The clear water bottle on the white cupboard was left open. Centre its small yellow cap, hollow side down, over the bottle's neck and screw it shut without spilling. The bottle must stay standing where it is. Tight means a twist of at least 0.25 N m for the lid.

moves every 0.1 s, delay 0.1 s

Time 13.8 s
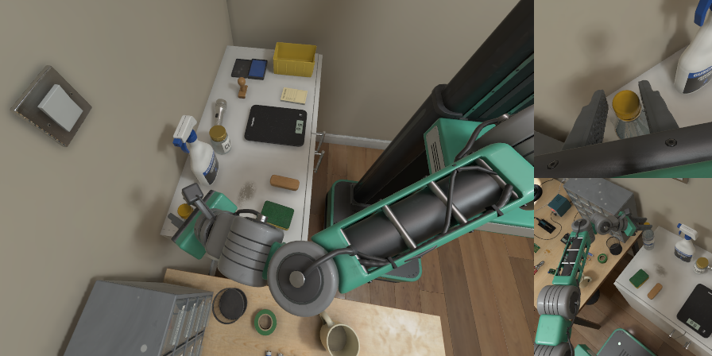C564 R450621292434564539550499587038e578553287

R501501498499463499500
R500501497499462500500
R500500497499462500500
R500500497499462500500
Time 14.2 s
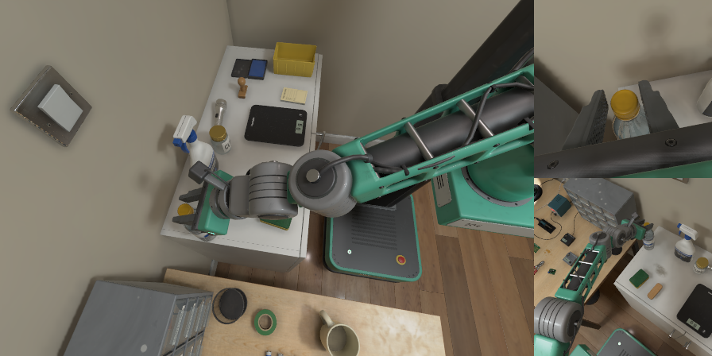C564 R450622291424564506507499600038e585540302

R500499497499462499500
R500499498499461499500
R500499498499462500500
R501499499499464500500
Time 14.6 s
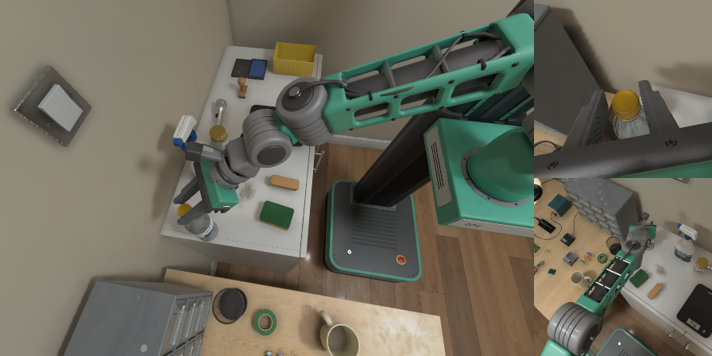C564 R450622290428565474466499594038e582541315

R501499499499467500500
R501500500499473500500
R502502501500480500462
R502502500500489501500
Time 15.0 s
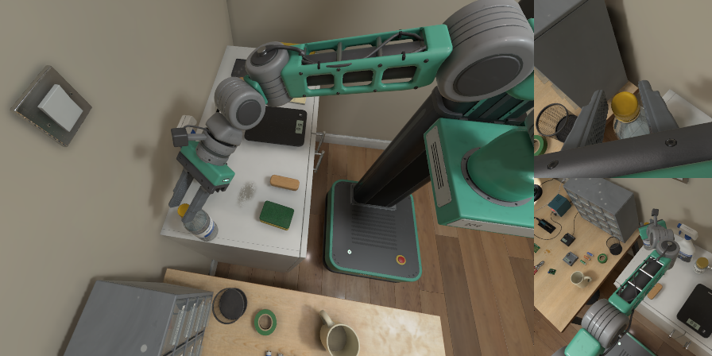C564 R450621289449565444426500568038e571555326

Re494522505
Re498514502
Re499511502
Re499509501
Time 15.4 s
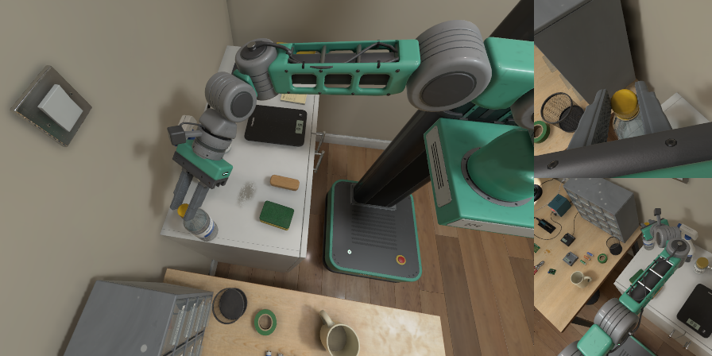C564 R451622289454565439420500560031e568562329

Re499507501
R499500500500503500500
R499502500500508499500
R499504500500513499500
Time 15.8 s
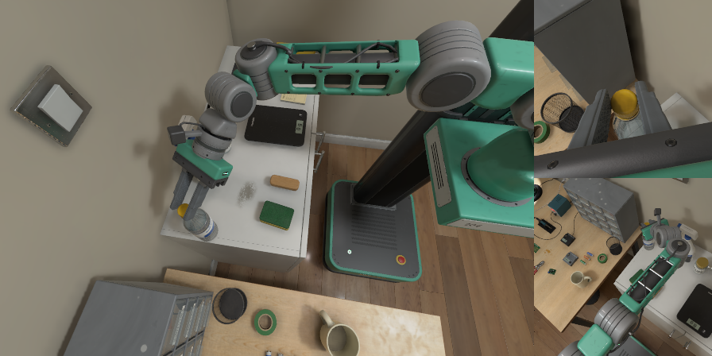C564 R451622289453565440421500561030e568562329

R500507501500517499500
R501509501500521498500
R501512502501525498500
R501513501501527498500
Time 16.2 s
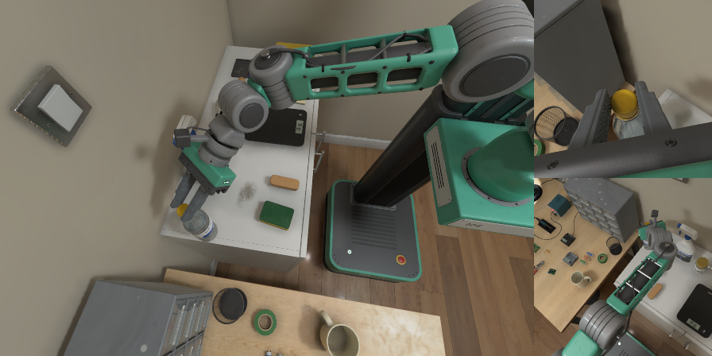C564 R450622289443564449434500575030e575551324

R501513502501527498500
R501513502501527497500
R501513502501527498500
R502513502501528498500
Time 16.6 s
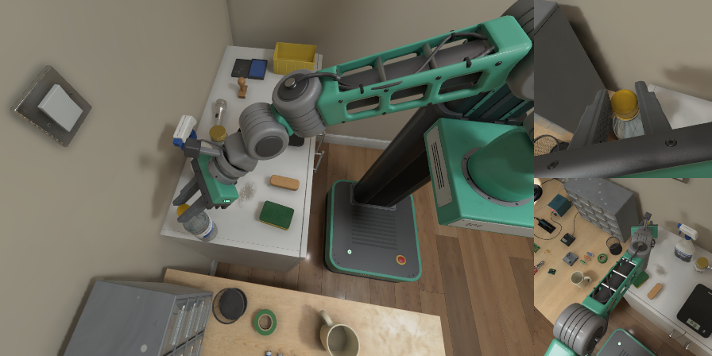C564 R450622290429565471463500593030e583542315

R502513502501528498500
R502513502501527498500
R502513502501527498500
R502513503501527497500
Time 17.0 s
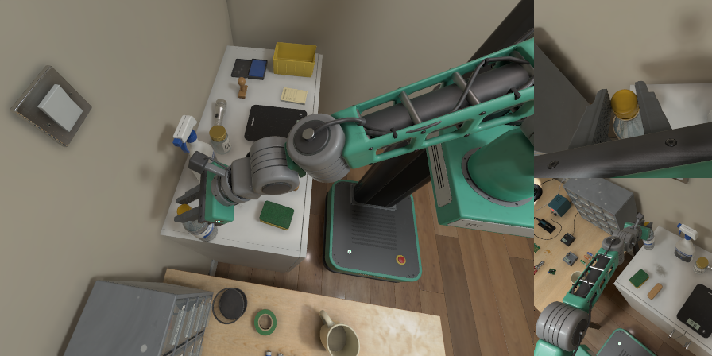C564 R450622290423564497497500600030e586540305

R502512503501528498500
R502512502501528498500
R503512502501527498500
R502512502501525498500
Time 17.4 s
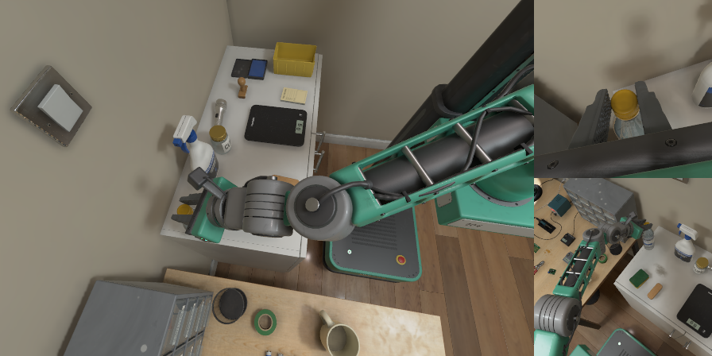C564 R450622291427564523531500595030e582546294

R503512502501522498500
R503512501501519498500
R502512501501514498500
R502512500501509497500
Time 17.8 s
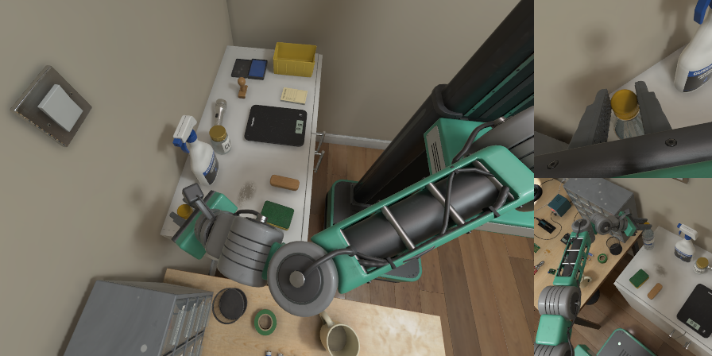C564 R450622292437564543557500582030e576558285

Re494525494
R502512501
Re500510501
hold
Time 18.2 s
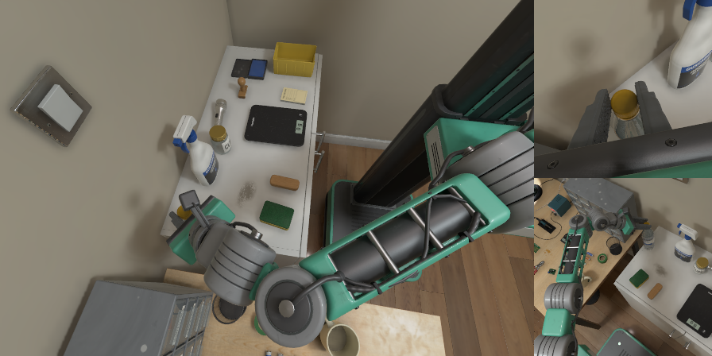C564 R450622292440564548563500578030e573566281

hold
hold
R501506500500500498500
R500501500500500499510
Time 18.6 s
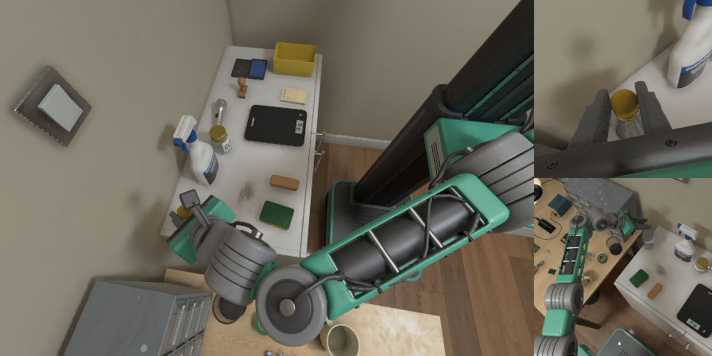C564 R450622292440564548563500578030e573566282

R500500500500500500508
hold
hold
hold
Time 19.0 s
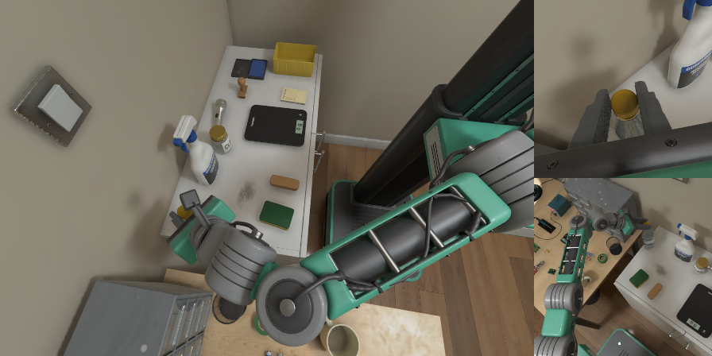C564 R451622292440564548563500578030e573566282

hold
R500499500500499500500
R499499500500493500500
R499499500500486500500
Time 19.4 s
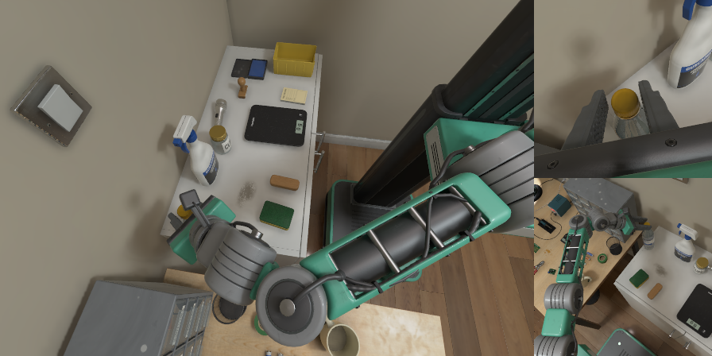C564 R450622292440564548563500578038e573565282

R500500500500477499500
R500501499500471499500
R500501498499467499500
R500501497499464500500
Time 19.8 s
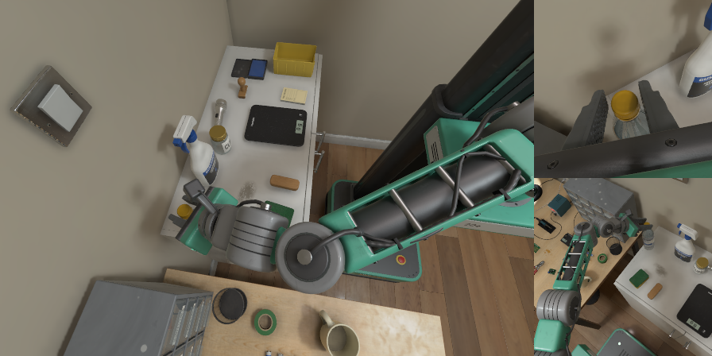C564 R450622292432564536546499589038e581552291

R500500497499463500500
R500501497499462500500
R500500497499462499500
R501500497499461499500
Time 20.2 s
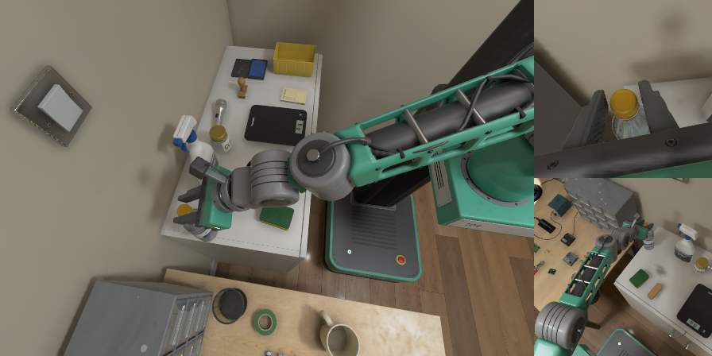C564 R450622291424564503503499600038e587542305

R500498497499461500500
R501499498499462500500
R500499499499464500500
R501500500499467500500
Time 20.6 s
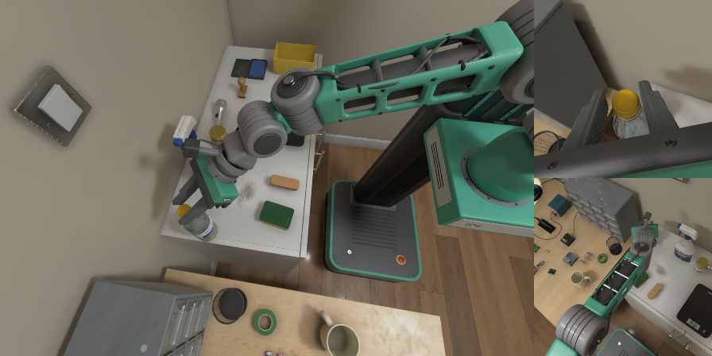C564 R450622289434565463450500587038e581546318

R501500500499473500500
R502501500500479500462
R502501500500487500500
hold
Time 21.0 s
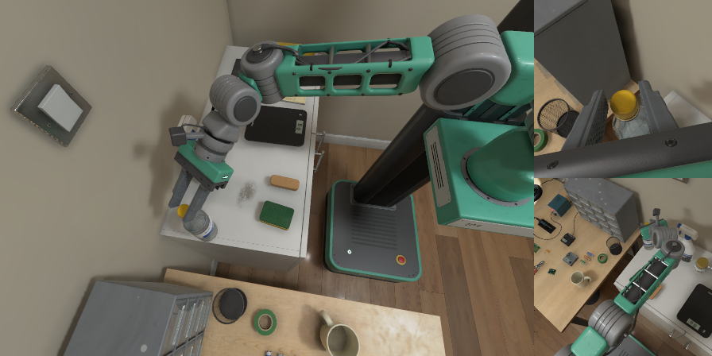C564 R450621289451565442423500564038e570561328

hold
hold
hold
Re502504499
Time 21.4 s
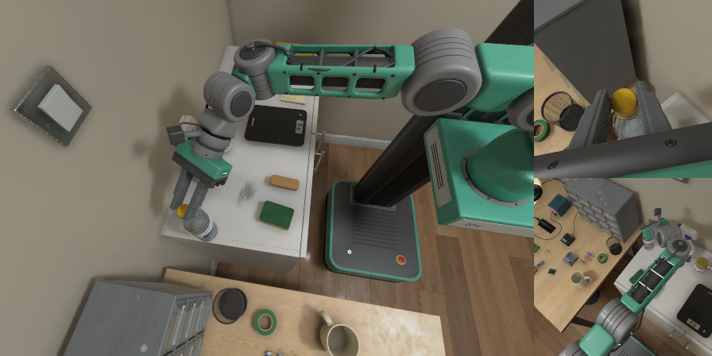C564 R451622289455565439420500560031e567565329

R499500500499504500500
R499501500500507500500
R500504500500512500500
R500506500500515499500
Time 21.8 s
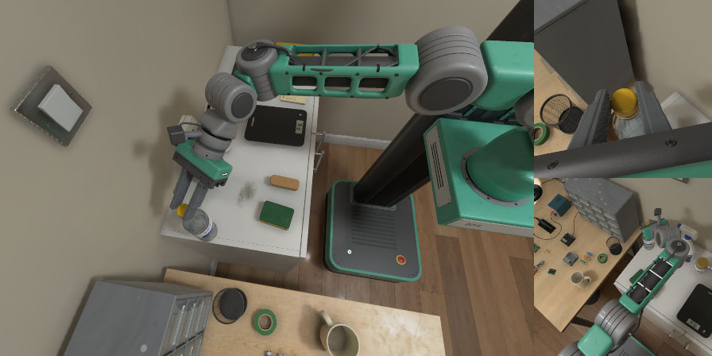C564 R451622289453565440421501562031e569563328

R501509501500519498500
R501512501501522498500
R501512501501524498500
R501512501501525498500
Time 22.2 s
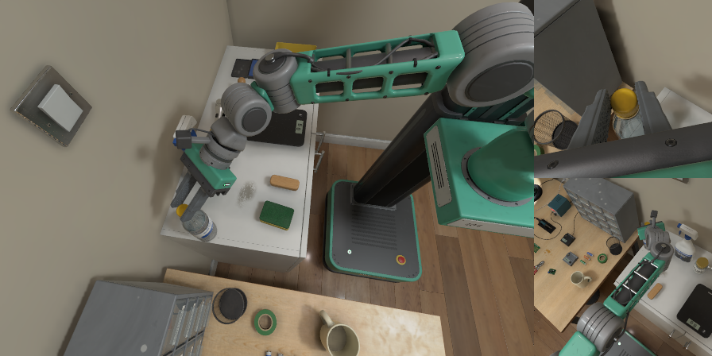C564 R450622289442565450435500576031e577552322

R501512502501525498500
R502512502501526498500
R502512502501526498500
R502512502501525498500
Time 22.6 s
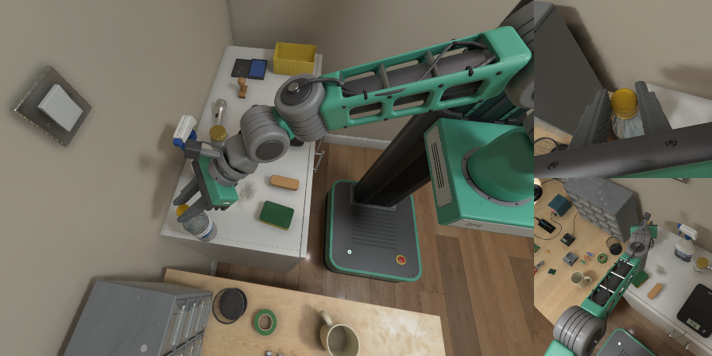C564 R450622290428565474466500594031e585545314

R502513502501523498500
R502513502501521498500
R502516502501521497500
R503521502501522496500
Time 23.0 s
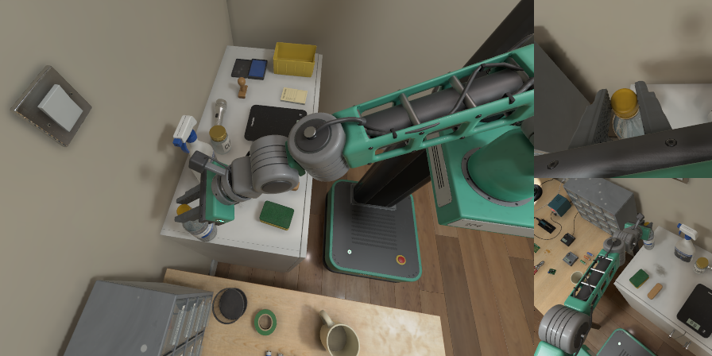C564 R450622290424564496494500600031e587543306

R503522502501523496500
R504523502502522496500
R504524502502522496500
R504525503501521496500
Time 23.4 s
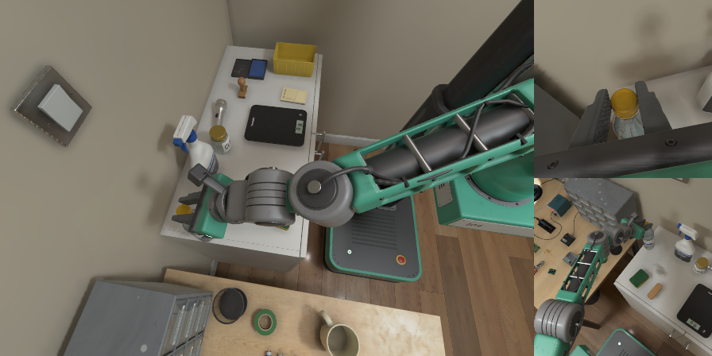C564 R450622291425565514518500598031e584547297

R504525503501522496500
R503525502501522495500
R503526502501521495500
R503526501501519495500
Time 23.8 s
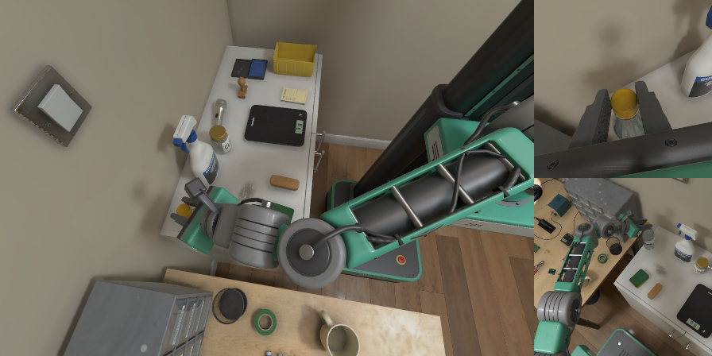C564 R450622292431564534545500589031e578556288

R504527502501513495500
hold
R503527502500502495500
hold
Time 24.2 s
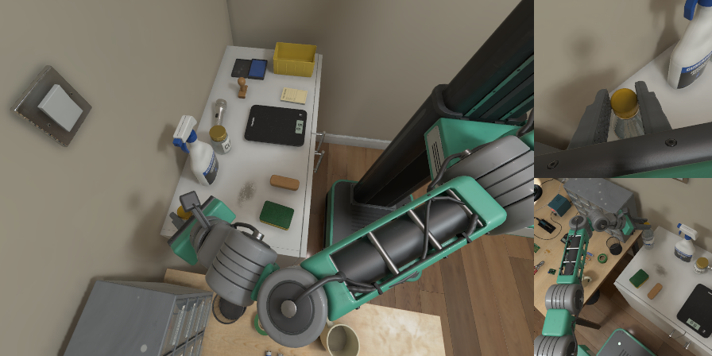C564 R450622291440564548562499578031e573568281

hold
hold
R502519502499500496500
R501512501499500498500
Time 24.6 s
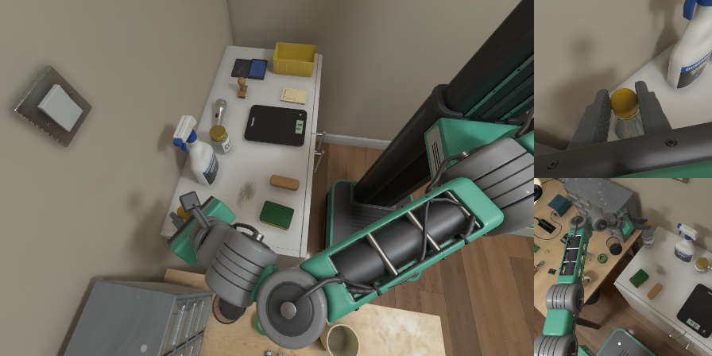C564 R451622291440564549563499578031e572569281

R501506501
R500501501500500499510
R500500501500500500509
hold
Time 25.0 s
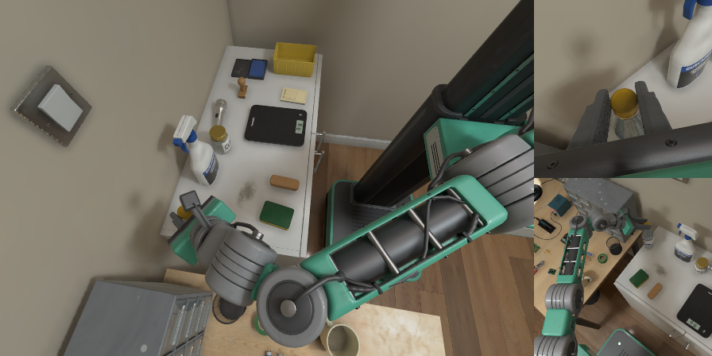C564 R451622291440564548563499578031e573567282

hold
hold
hold
R500499499
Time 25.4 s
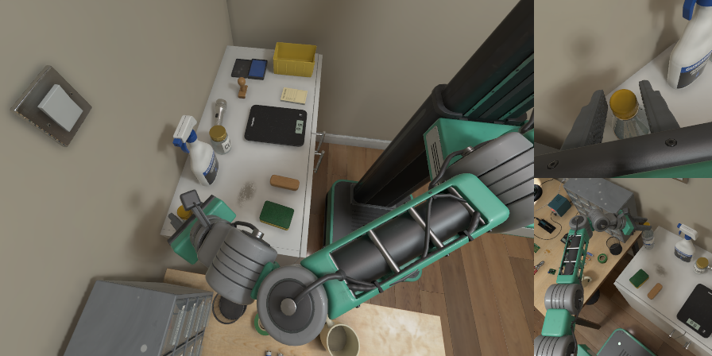C564 R451622292440564548563499578040e573566282

R500494500
R501488500
R503479500498498502500
R507474500497495504500
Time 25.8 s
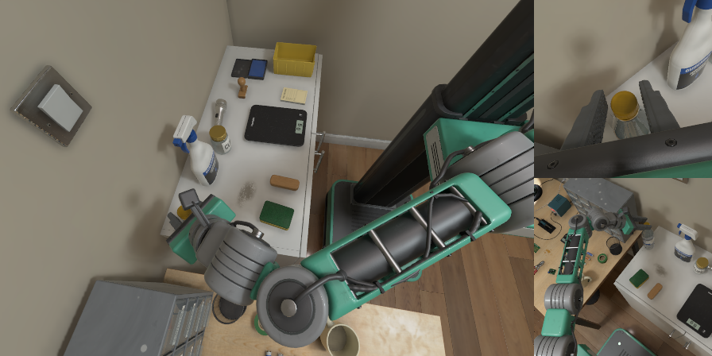C564 R451620292440564548563499578040e574566282

R512470502497493506500
R518471503496491506500
R521473502496491506500
R525475502495491507500
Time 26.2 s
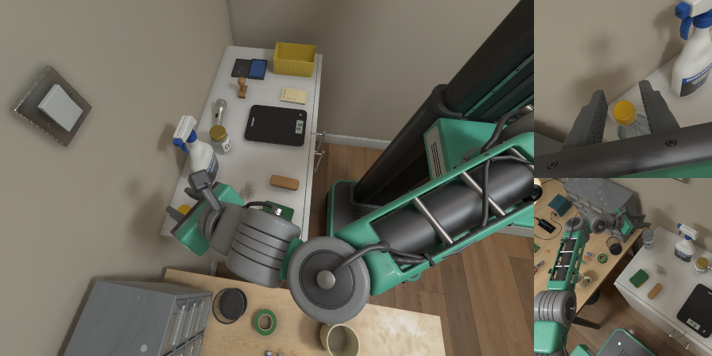C564 R454610292433562541556506583040e583550288

R525479502496492506500
R521484502497494504500
R514489502498497502500
hold
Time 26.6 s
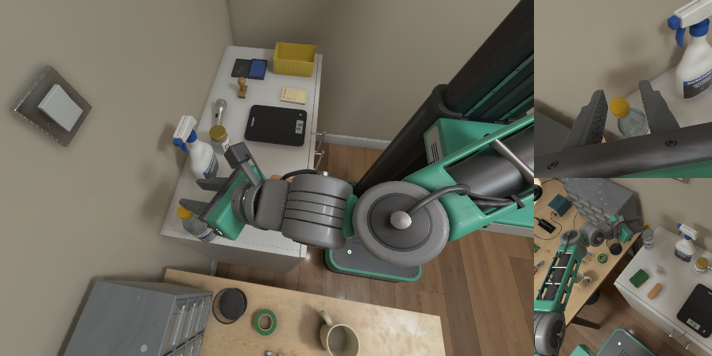C564 R463602293424558530546514588040e598537296

R502499500
hold
hold
hold
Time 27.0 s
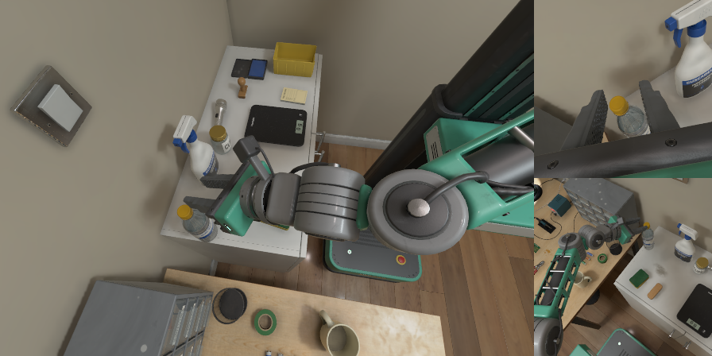C564 R465601293424558529545516588040e600536297

hold
hold
hold
hold
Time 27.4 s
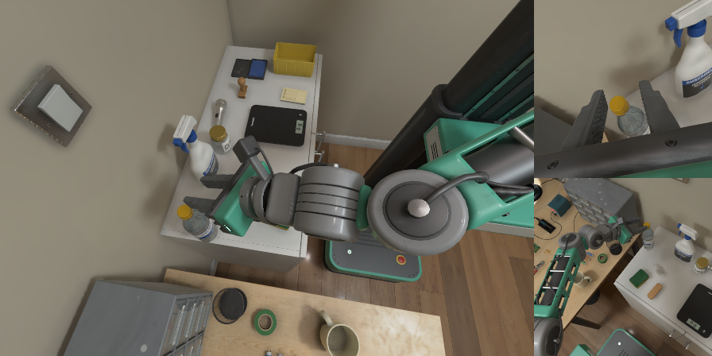C564 R465601293424558529545516588040e600536297

hold
hold
hold
hold
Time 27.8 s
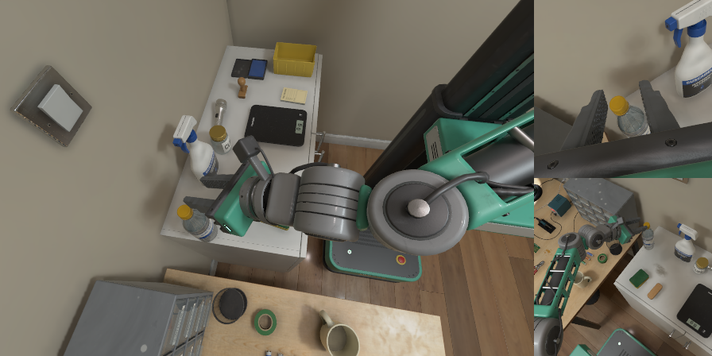C564 R465601293424558529545516588040e600536297

done
